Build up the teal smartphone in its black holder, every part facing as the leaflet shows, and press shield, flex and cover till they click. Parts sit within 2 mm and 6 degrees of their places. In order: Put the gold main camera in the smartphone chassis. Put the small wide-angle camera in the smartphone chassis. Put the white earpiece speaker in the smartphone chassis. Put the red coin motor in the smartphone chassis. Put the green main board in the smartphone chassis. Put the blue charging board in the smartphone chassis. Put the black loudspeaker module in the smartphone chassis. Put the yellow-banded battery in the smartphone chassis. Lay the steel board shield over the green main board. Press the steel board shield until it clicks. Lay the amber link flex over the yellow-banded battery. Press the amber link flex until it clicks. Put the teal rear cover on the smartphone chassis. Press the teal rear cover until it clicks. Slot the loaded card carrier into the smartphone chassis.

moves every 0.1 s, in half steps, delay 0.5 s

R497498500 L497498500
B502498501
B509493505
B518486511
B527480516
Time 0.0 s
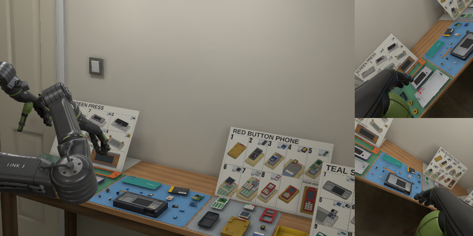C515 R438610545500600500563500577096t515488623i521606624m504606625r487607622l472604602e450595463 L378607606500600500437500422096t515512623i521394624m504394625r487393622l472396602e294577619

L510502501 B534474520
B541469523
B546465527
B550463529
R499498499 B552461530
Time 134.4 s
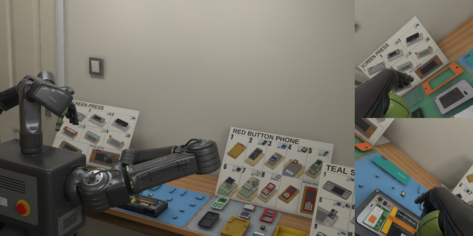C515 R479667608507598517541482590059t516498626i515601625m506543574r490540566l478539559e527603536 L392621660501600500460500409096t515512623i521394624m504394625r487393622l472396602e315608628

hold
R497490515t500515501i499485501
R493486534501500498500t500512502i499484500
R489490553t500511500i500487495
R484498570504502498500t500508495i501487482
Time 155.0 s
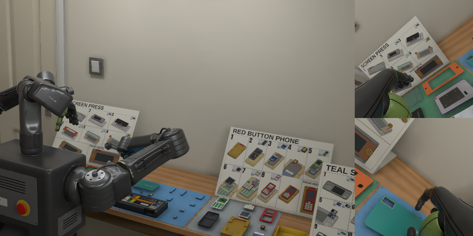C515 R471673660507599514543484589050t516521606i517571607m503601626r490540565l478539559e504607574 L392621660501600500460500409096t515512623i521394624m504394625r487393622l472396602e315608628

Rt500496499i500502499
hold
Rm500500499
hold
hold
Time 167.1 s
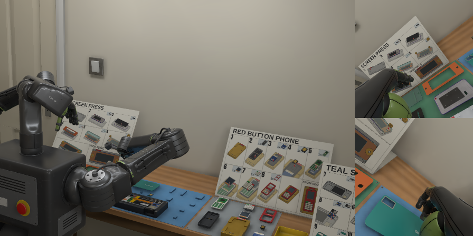C515 R471673660507599514543484589036t516510617i516578609m506543574r490540566l478539559e504607574 L392621660501600500460500409096t515512623i521394624m504394625r487393622l472396602e315608628

Rt500501494i500502500
Rt499501500i500498499
Rt500502500i500501500
Ri500501500
Rt501501499
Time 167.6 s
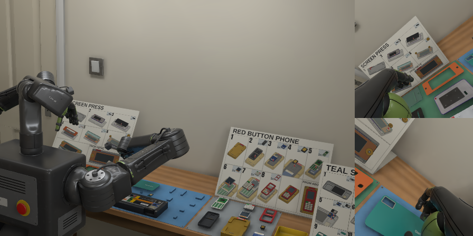C515 R471673660507599514543484589029t516515612i516574608m507543574r490540566l479539559e504607574 L392621660501600500460500409096t515512623i521394624m504394625r487393622l472396602e315608628

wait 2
Rm500495502
Rm500500507
Rm499504511
Rm499505511
Rm499506511
Rm500508511
Rm500509511
Rm500510510
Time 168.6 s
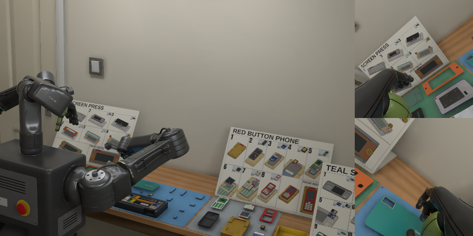C515 R471673660507599514543484589025t516518607i516576608m506541578r490540566l478539560e504607574 L392621660501600500460500409096t515512623i521394624m504394625r487393622l472396602e315608628

Rm500511510
Rm500512509
Rm500513508
Rm500514507
R501496496m500515506
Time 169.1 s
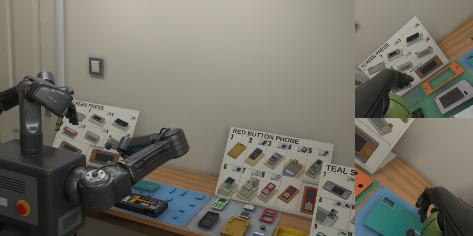C515 R471673660507599514543484589031t516518607i518579608m505549595r490540566l478539560e504607574 L392621660501600500460500409096t515512623i521394624m504394625r487393622l472396602e315608628

R499492492504500498500m500515505
R497486488507500497500m500514504
R496494485508502496500m501510504
R496506482510502497500m501507504
R494516484510502497500m501505503
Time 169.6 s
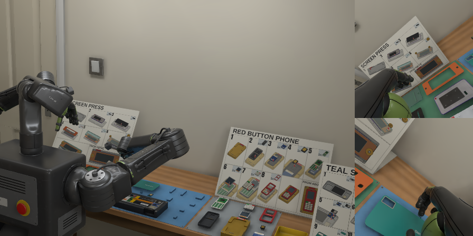C515 R471673660507599514543484589039t516518607i517577608m504565608r490540566l478539560e504607574 L392621660501600500460500409096t515512623i521394624m504394625r487393622l472396602e315608628

R497518488508502496500m500505503
R497510493505500496500m500505503
Rm500505503
Rm501505503
Rm501506502
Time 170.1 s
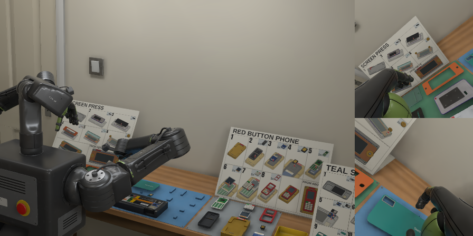C515 R470672658510598519543479588049t516518607i517576608m504587617r490540566l478539560e505606573 L392621660501600500460500409096t515512623i521394624m504394625r487393622l472396602e315608628

Rm501506502
Rm501506502
Rm501505501
hold
R501500498
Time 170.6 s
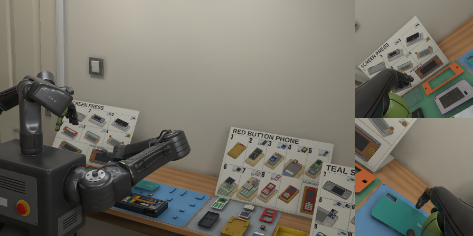C515 R469675656512596524543473586054t516518607i517576608m503597623r490540566l478539560e505608574 L392621660501600500460500409096t515512623i521394624m504394625r487393622l472396602e315608628

R502508497
R502516497
R502518497
R502516497
R502512497
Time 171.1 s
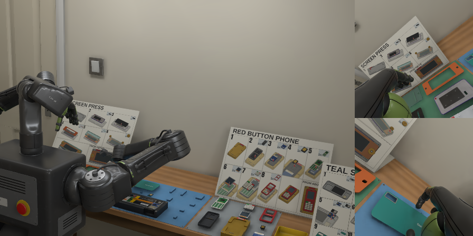C515 R469675656512596524543473586058t516518607i517576608m503606625r490540566l478539560e505608574 L392621660501600500460500409096t515512623i521394624m504394625r487393622l472396602e315608628

R502510497
hold
R501500498
R502498501
R503498502
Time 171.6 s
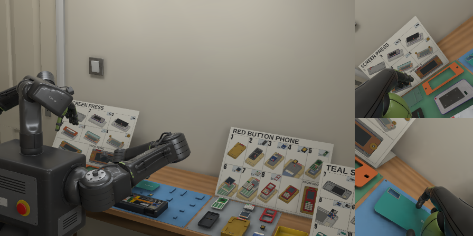C515 R469680656512596524543473586058t516518607i517576608m503606625r490540566l478539560e505610574 L392621660501600500460500409096t515512623i521394624m504394625r487393622l472396602e315608628

R502498501
hold
hold
hold
Rm501493501
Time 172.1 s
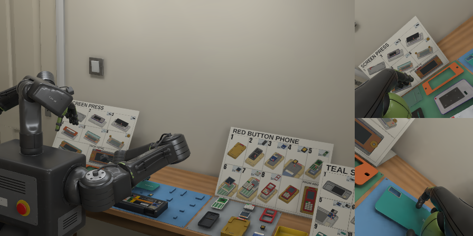C515 R470681656512596524543473586058t516518607i517576608m503606625r490540566l478539560e505611575 L392621660501600500460500409096t515512623i521394624m504394625r487393622l472396602e315608628

Rm500493501
Rm500493501
Rm501493500
Rm501493500
Rm502493500
Rm502493500
Rm503493500
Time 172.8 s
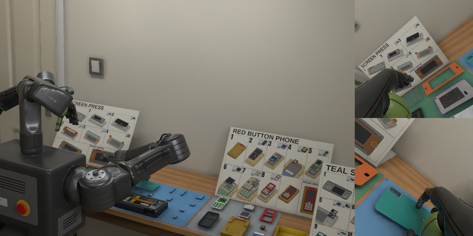C515 R470681657512596524543473586056t516518607i517576608m503601626r490540566l478539560e505612575 L392621660501600500460500409096t515512623i521394624m504394625r487393622l472396602e315608628

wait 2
R501492496
R501486491
R504482483
R505480476
R505478469
R504480463
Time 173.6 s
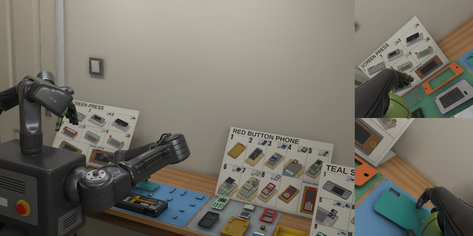C515 R470681657512596524543473586053t517518607i517576608m504595625r490540566l478539560e505611575 L392621660501600500460500409096t515512623i521394624m504394625r487393622l472396602e315608628

R506482457
R508482451
R508482444
R507482439500498500500
R509482433e527480458
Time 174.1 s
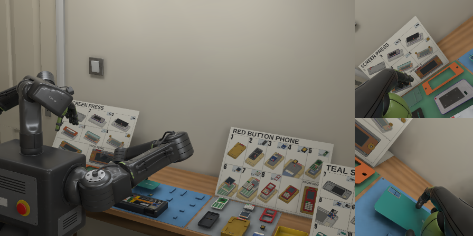C515 R470676651512596524543473586053t517517607i517575608m505595625r490540566l478539560e507608571 L392621660501600500460500409096t515512623i521394624m504394625r487393622l472396602e315608628

R510484428
R510484424
R510486424
R511490427
R508492434
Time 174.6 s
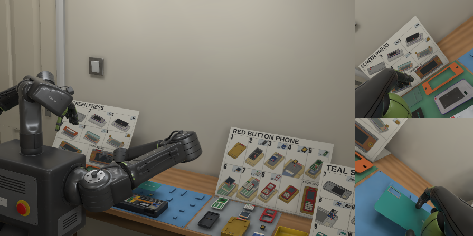C515 R472672636512596525542473586053t517517607i517575608m505595625r490540566l478539560e514605563 L392621660501600500460500409096t515512623i521394624m504394625r487393622l472396602e315608628

R506494443498498499500
R506496457
R505498476
hold
hold
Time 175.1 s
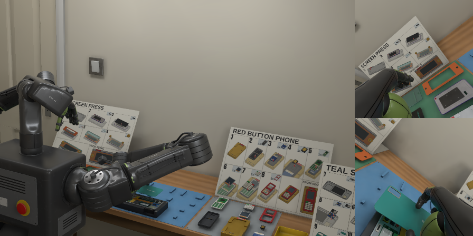C515 R474668616512596525542473586053t517517607i517575608m505595625r490540566l478539560e521602550 L392621660501600500460500409096t515512623i521394624m504394625r487393622l472396602e315608628

hold
hold
hold
L500502497
R500496497e498498496 L500508497e500510500
Re497502490 L500514497e500518500
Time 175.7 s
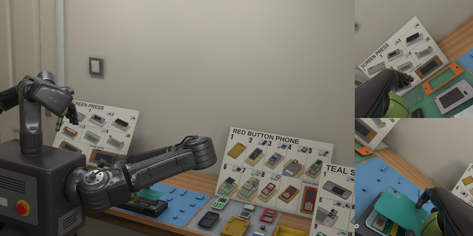C515 R475668609512596524541473587053t517517607i517575608m505595625r490540566l478539560e524603544 L392621660501600500460500409096t515512623i521394624m504394625r487393622l472396602e315608628

Re498508489 L500520497e500524500
Re498512486 L500524497e500528500
Re499514484 L500530497e500534500
R500498497e498518482 L500534497e500538500
R500496497e498518482 L501536498e500540500
Re498520482 L500538500e500540500
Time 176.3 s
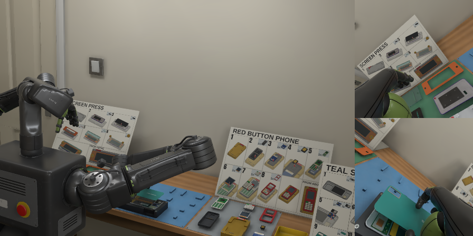C515 R475668609512596524541473587053t517517607i517575608m505595625r490540566l478539560e524603543 L392623660501600500460500409096t515512623i521394624m504394625r487393622l472396602e315610628

Re497520483 L498538499e500540500
Re497522483 L500536497e500538500
Re496522485 L500532497e500536500
Re497518488 L500528497e500532500
R500500500e497516490 L501524498e500526500
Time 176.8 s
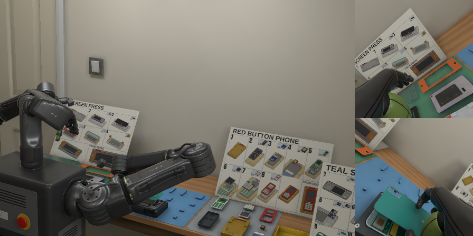C515 R475668609512596524541473587053t517517607i517575608m505595625r490540566l478539560e523607539 L392631660501600500460500409096t515512623i521394624m504394625r487393622l472396602e315620628

Re497512493 L500520500e500520500
L500512500e500514500
L500504497
L500500497
hold
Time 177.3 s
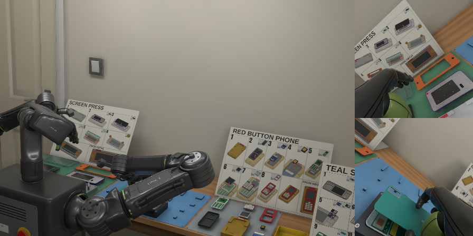C515 R475668609512596524541473587053t517517607i517575608m505595625r490540566l478539560e522613534 L392642660501600500460500409096t515512623i521394624m504394625r487393622l472396602e315630628

hold
R501502488
R502506480
R502504484
R500500493
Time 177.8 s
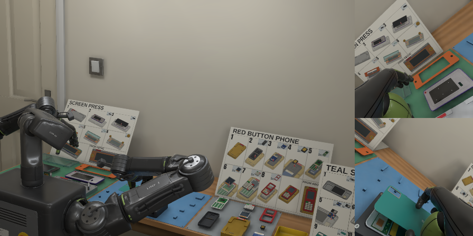C515 R475668609512596524541473587053t517517607i517575608m505595625r490540566l478539560e522615533 L392645660501600500460500409096t515512623i521394624m504394625r487393622l472396602e315633628

hold
hold
hold
hold
R500500500
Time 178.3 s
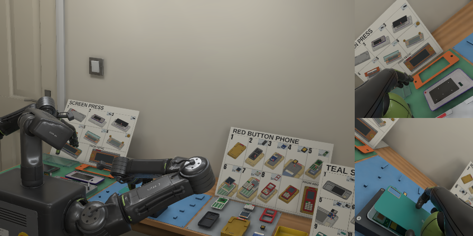C515 R475669606512596524541473587053t517517607i517575608m505595625r490540566l478539560e523616531 L392645660501600500460500409096t515512623i521394624m504394625r487393622l472396602e315633628

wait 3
R500506497
R500514497500498500500
R501518498
R500516500500498500500
R500514500
R500510500500498500500
R500508500499498502500
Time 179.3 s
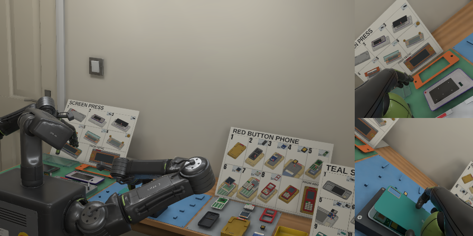C515 R475670606512596524541473587053t517517607i517575608m505595625r490540566l478539560e523616532 L392646660501600500460500409096t515512623i521394624m504394625r487393622l472396602e315633628

R500506500
hold
hold
Rm500508500
Rm500515499
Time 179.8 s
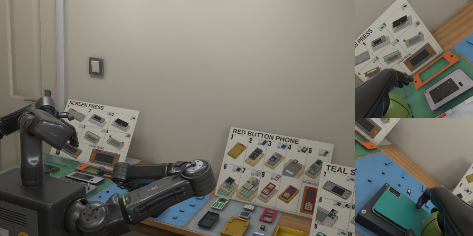C515 R475674606511596524539474588053t517517607i517575608m505595625r490540566l478539560e524619533 L392646660501600500460500409096t515512623i521394624m504394625r487393622l472396602e315633628

Rm501519497
Rt501500500m501506499
Rt501500500i500499500m501496501
Rt500499500m501493502
Rt499500500m501495501
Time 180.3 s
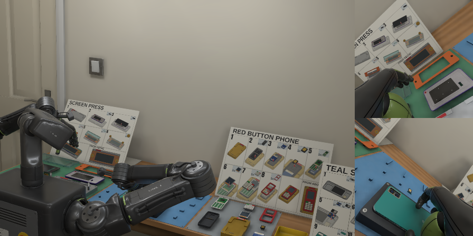C515 R475675606511597524539474588055t517517607i517576608m504599625r490540566l478539560e524619533 L392646660501600500460500409096t515512623i521394624m504394625r487393622l472396602e315633628

Ri500501500
Rm500498500
hold
hold
hold
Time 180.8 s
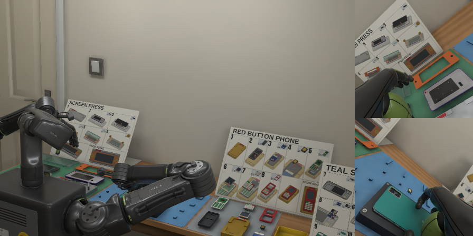C515 R475675606511597524539474588059t518517607i517574608m504607625r490540566l478539560e524619533 L392646660501600500460500409096t515512623i521394624m504394625r487393622l472396602e315633628

Rm501499501
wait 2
R500498500496500492500
R498498499493500485500
R497498498494500484500
R498498496495500487500
R499494494
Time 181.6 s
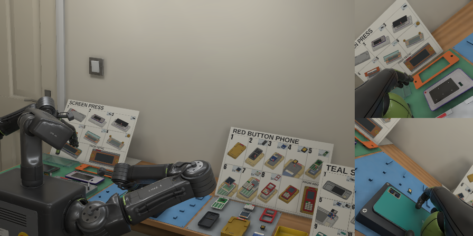C515 R475675606511597524539474588058t517517607i517575608m504605625r490540566l478539560e524619533 L392646660501600500460500409096t515512623i521394624m504394625r487393622l472396602e315633628

R498488496
R500478497502500504500
R501470498503500507500m500499500
R503468502503500510500
R505470506505500511500
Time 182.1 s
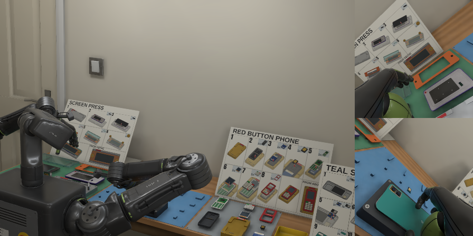C515 R475675606521596519536474590058t517517607i517575608m504605625r490540566l478539560e521615538 L392646660501600500460500409096t515512623i521394624m504394625r487393622l472396602e315633628

R504482505
hold
R500498500
hold
Rt501500500
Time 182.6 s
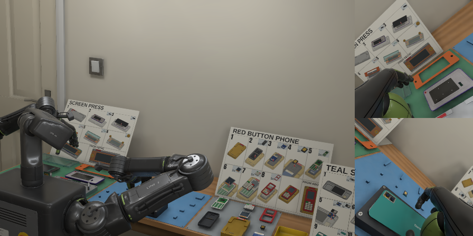C515 R475669606517596521537474589058t517517607i517575608m504604625r490540566l478539560e522615534 L392646660501600500460500409096t515512623i521394624m504394625r487393622l472396602e315633628

Rt514508503i500506503m500503500r500500501
Rt538526501i500527509m500513498r499500517l500499504
Rt548546489i503553499m501526494r496527548l497508529
Rt535560474i507553489m501541480r493579545l487542544
Rt502562465i509536482m501532480r494597512l479573525
Rt488542473i506513491m500517486r496572482l485569497
Rt484520488i503506495m500505495r500520489l495531489
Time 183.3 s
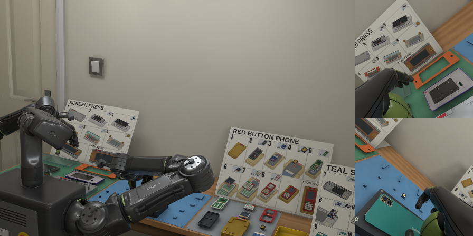C515 R476667607514596522538474589057t521519609i517576609m504605625r490540567l478539560e522615532 L392646660501600500460500409096t515512623i521394624m504394625r487393622l472396602e315633628

Rt494501501i497492508m500494506r500502498l500508494
Rt497486510i491463525m499455522r501476513l500497502
Rt491471514i491431528m500410506r504434510l506462510
Rt479460508i495426515m502408466r506410476l515430491
Rt470458496i500446500m502446450r506434452l516436464
